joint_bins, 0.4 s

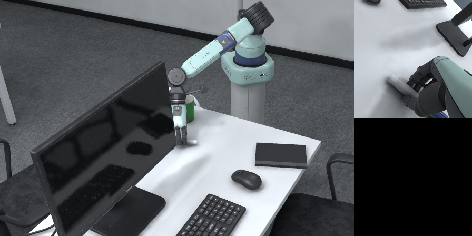R joints 16 66 -55 80 -80 -54 98, 529 -441 757, 3 6 -100, 94 -34 1, 12, tips 16 33 124, 22 61 126, 4 60 125, -13 57 122, -28 57 109. Camera 1983 -707 1809, -83 14 -54, 21 98 -6

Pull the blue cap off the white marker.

112 107 124 159 150 124 60 1 128 128 128 128 128 128 128 128 128 128 128 128 128 128 128
